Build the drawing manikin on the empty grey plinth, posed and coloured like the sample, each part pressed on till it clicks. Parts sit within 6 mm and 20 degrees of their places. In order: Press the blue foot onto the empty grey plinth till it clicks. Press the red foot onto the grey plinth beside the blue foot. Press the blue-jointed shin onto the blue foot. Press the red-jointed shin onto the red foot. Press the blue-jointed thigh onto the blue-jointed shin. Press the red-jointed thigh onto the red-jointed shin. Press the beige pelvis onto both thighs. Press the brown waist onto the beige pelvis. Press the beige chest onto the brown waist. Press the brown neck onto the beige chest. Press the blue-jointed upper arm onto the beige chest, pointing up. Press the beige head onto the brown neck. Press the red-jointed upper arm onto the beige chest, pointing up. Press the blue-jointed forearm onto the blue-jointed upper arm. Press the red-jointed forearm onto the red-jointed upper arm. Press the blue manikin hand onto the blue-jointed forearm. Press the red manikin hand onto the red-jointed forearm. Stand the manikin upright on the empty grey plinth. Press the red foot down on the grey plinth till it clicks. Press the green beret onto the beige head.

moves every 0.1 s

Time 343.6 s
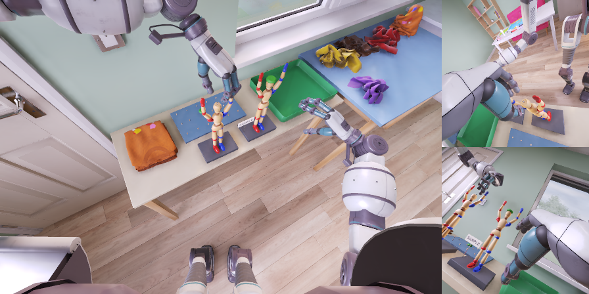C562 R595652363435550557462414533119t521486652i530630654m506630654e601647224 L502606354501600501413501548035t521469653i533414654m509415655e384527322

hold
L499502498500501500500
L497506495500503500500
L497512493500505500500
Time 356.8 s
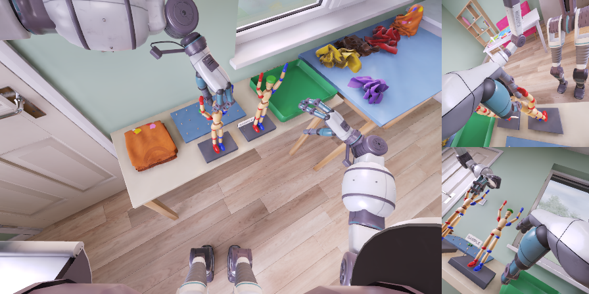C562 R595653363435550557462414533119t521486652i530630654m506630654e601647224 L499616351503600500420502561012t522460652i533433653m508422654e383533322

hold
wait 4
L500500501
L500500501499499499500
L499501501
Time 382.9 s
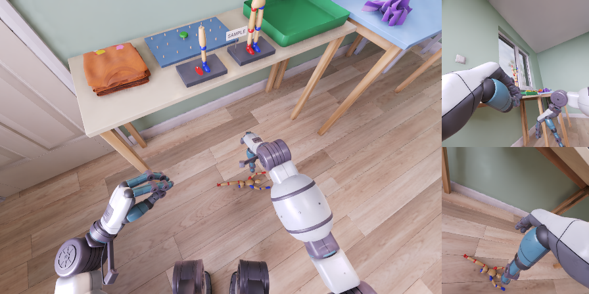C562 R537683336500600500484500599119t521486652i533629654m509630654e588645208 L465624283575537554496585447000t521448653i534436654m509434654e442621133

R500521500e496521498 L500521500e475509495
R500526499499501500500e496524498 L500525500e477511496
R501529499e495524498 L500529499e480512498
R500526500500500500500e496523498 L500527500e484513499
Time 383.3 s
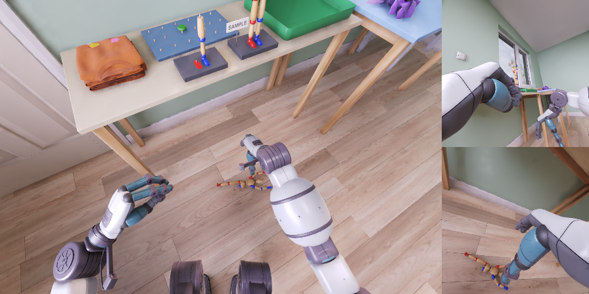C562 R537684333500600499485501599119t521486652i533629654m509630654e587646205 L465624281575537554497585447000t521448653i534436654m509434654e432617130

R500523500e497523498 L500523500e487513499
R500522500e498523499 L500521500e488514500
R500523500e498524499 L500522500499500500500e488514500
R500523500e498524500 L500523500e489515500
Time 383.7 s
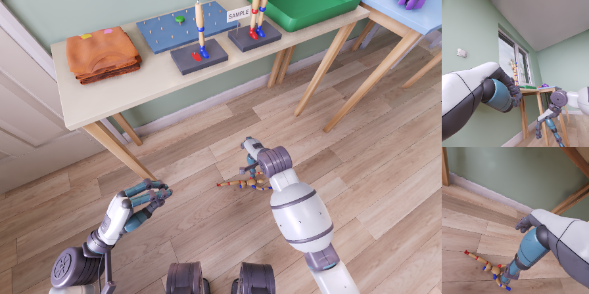C562 R537684330500600499484501599119t521486652i533629654m509630654e586645201 L465624277575537554496584447000t521448653i534436654m509434654e427612126

R500522500e498524500 L500522500e489515500
R500523500e498524500 L500523500e489515501
R500522500e498524500 L500522500e490515501
R500522500e499524500 L500522500e494516501
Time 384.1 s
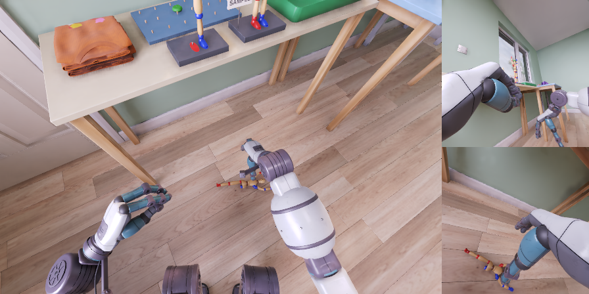C562 R537682326500600499484501599119t521486652i533629654m509630654e585644197 L465623274575538554497584446000t521448653i534436654m509434654e423607123

R500523500e499524500 L500522500e499518501
R500522500e498525501 L500521501e501518501
R500521500e498525501 L500521501e502519501
R500521501e498525501 L500522500e502518501
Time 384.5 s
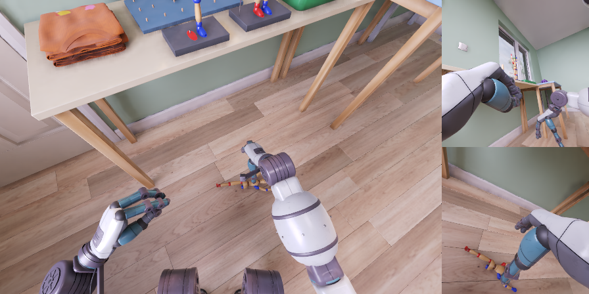C562 R536680323500600499484501599119t521486652i533629654m509630654e584643193 L465620270575538554497584446000t521448653i534436654m509434654e422603120

R500522501e498524501 L500523500e503519501
R500521501e498524501 L500522500e503518501
R500521500e498523500 L500522501501500500500e503518502
R500520500e498522500 L500521500e503517501
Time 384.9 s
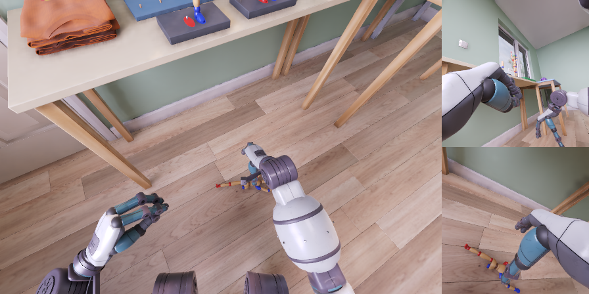C562 R536679320500600499484501599119t521486652i533629654m509630654e584643190 L465619267575538554496584446000t521448653i534436654m509434654e423601117

R500519501e498522500 L500519500e503517501
R500519501e497522500 L500519500e502516501
R500518501e497521499 L500518500e501516501
R500514500e497518499 L500514500e501513501
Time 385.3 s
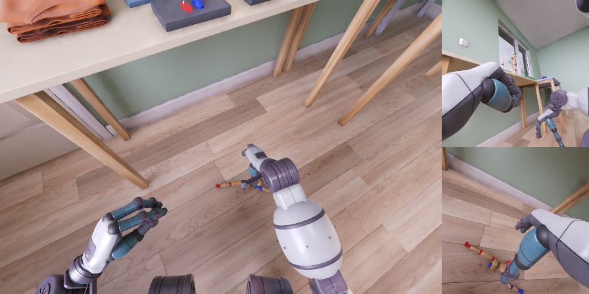C562 R536677317500600500484500599119t521486652i533629654m509630654e582641187 L464617264575537554497585447000t521448653i534436654m509434654e424597114

R500509500e497512499 L500509500e501508500
Le501504500
hold
hold
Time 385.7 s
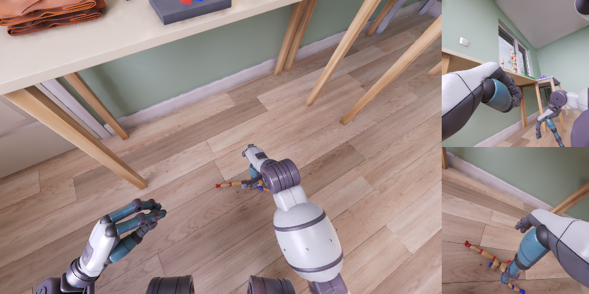C562 R536676316500600500484500599119t521486652i533629654m509630654e582641186 L464616263575537554497585447000t521448653i534436654m509434654e425596113

hold
R501507500t500503501i500494501m500496500 L500501500
R502514500501500500500t500506501i500490501m500493500
R503522500t500509501i500489500m500490500
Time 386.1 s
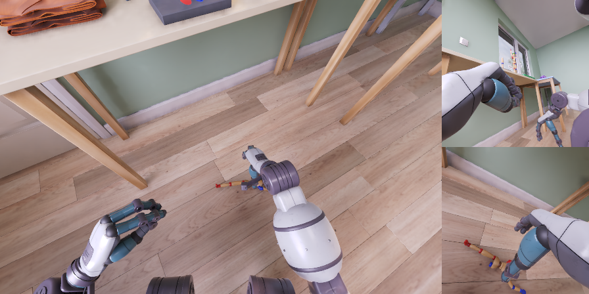C562 R537679316500600500484500599111t522491653i533621655m509625654e582641185 L464616263575537554496585447000t521448653i534436654m509434654e425596113

R504527500t500510500i500490500m500490500
R504529500t500510500i500490500m500490500
R504530500t500510500i500490500m500490500
R504529500500501500500t500511500i500490500m500489500
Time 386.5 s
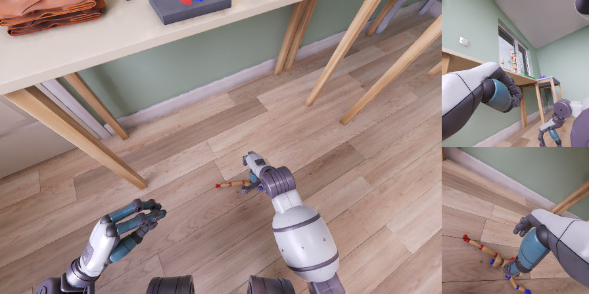C562 R539691316500600500484500599085t522504653i533607655m509611654e582641183 L464616263575537554496585447000t521448653i534436654m509434654e425596114

R504529500t500511500i500495500m500489500
R504529500t500505500i500496500m500495500
R504529500t500504500m500497500
R504529500t500503500i500498500m500498500
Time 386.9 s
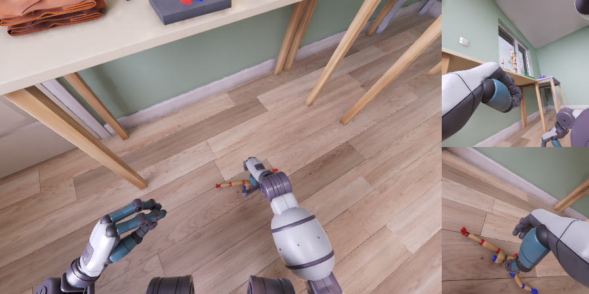C562 R540701316500600500485500599071t522512653i533602655m509604654e581641183 L464616263575537554496585447000t521448653i534436654m509434654e425596114

R504528500t500512500i500494500m500493499
R503524500t499500500i501500500m500499500
R502518500t500498500
R501510500t500495500i500503500
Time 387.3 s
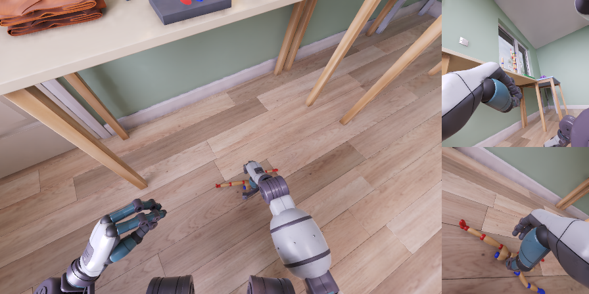C562 R542712316500600500485500599066t521515653i534601655m509601654e581641183 L464616263575537554496585447000t521448653i534436654m509434654e425596113

hold
hold
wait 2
R498502500t500501500i500499500m500499500
R496506499
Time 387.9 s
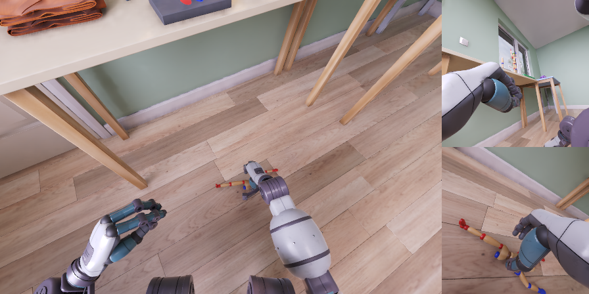C562 R541712316500600500485500599067t521514653i533602655m509602654e581641183 L464616263575537554496585447000t521448653i534436654m509434654e425596114

R493512499
R492517499
R493520499e501500505
R496522499e511499508
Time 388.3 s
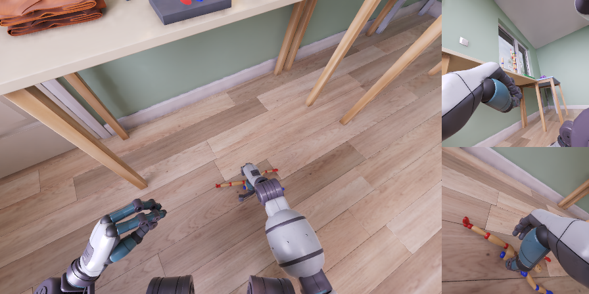C562 R539717316500600500485500599066t521515653i533601655m509601654e579641184 L464616263575537554496585447000t521448653i534436654m509434654e425596113

R499522500e510499508
R500521500e502501505
R500516500e498501503
R500511500e498500501
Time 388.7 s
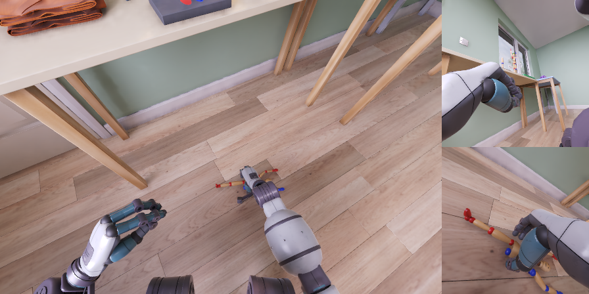C562 R538727316500600500485500599066t521515653i533601655m509601654e581642187 L464616263575537554497585447000t521448653i534436654m509434654e425596114

R500505500e499500501
hold
hold
hold
R500501500
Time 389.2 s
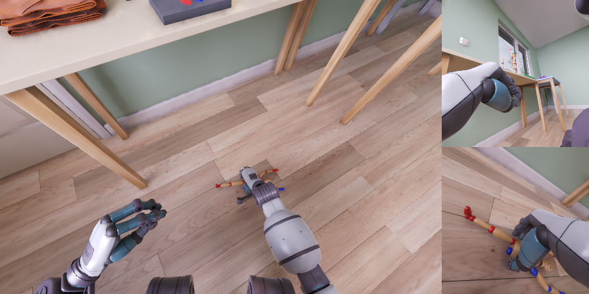C562 R538728316500600500485500599066t521515653i533601655m509601654e580642187 L464616263575537554497585447000t521448653i534436654m509434654e425596114

R500502500
R500503500
R500503500
R500503500
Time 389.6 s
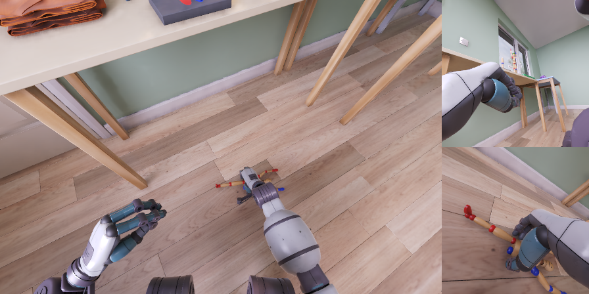C562 R538729316500600500485500599066t521515653i533601655m509601654e580642187 L464616263575537554497585447000t521448653i534436654m509434654e425596114

R500503500
hold
R500501500
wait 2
R500501500
hold
R500502500
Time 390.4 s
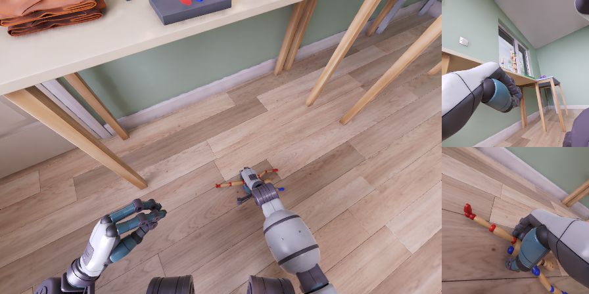C562 R538730316500600500485500599066t521515653i533601655m509601654e580642188 L464616263575537554497585447000t521448653i534436654m509434654e425596114

Rm500501500
R500500500
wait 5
Rt500501500i500499500m500499500
Rt500505500i500495500m500495500
Rt500508500i500492500m500492500
Rt500505500i500495500m500495500
Rt500504500i500495500m500495500
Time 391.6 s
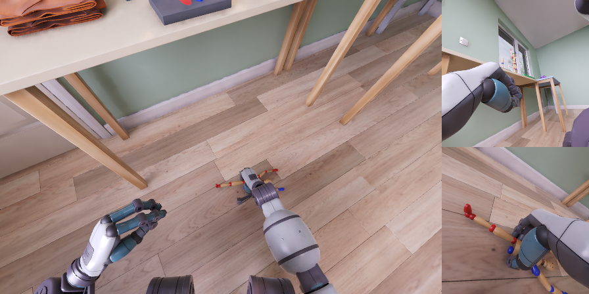C562 R538730316500600500485500599054t521521653i533595655m509595654e580642188 L464616263575537554497585447000t521448653i534436654m509434654e425596114

Rt500503500i500496500m500496500
Rt500504500
Rt500505499i500498499
Rt501519496i499491498m500493498
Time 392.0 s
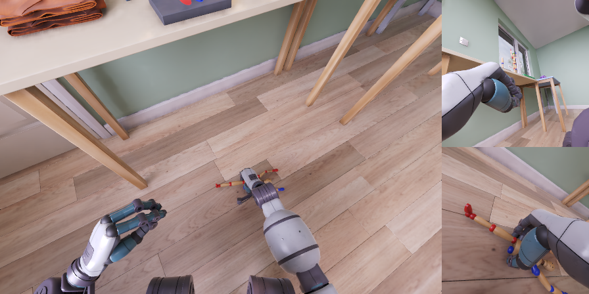C562 R538730316500600500485500599048t522523653i533591654m509591654e580642188 L464616263575537554497585447000t521448653i534436654m509434654e425596114

Rt502523495i499489498m500491497
Rt501519496
Rt500508499i500493499m500493499
Rt499497502i500498501m500497501
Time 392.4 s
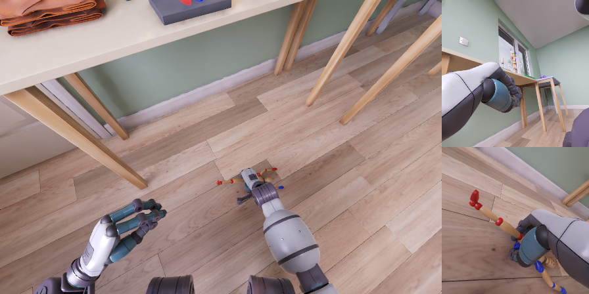C562 R538730316500600500485500599021t523540650i533582653m509582652e580642188 L464616263575537554497585447000t521448653i534436654m509434654e425596114

Rt498495502m500499501
Ri500499501m500499501
Rt499498501i501499500
hold
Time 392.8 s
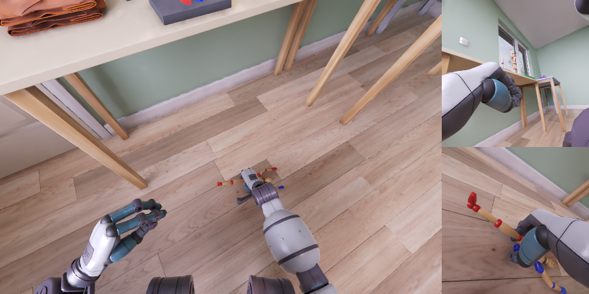C562 R538730316500600500485500599026t521535652i533581654m509581653e580642188 L464616263575537554497585447000t521448653i534436654m509434654e425596114

Rt500499501
Ri500499500
hold
Rt500499500
hold
Ri500500501
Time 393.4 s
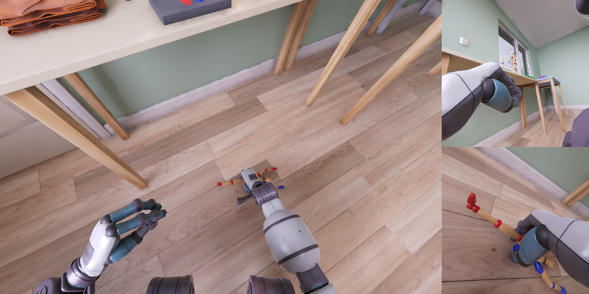C562 R538730316500600500485500599026t521534653i534580654m509581654e580642188 L464616263575537554497585447000t521448653i534436654m509434654e425596114

R500499500i500501500m500501500
hold
R500499500t500499500i500501499m500502500
Ri500502500
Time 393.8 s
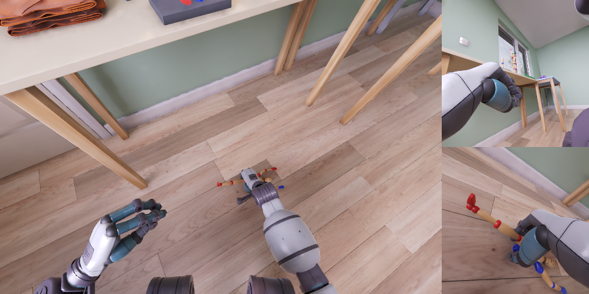C562 R538730316500600500485500599029t521533653i534582654m509583654e580642188 L464616263575537554497585447000t521448653i534436654m509434654e425596114

Rt500497500i500503500m500503500
Rt500493500i500507500m500507500
Rt500488500i500510500m500512500
Rt500487500i500512501m500515500
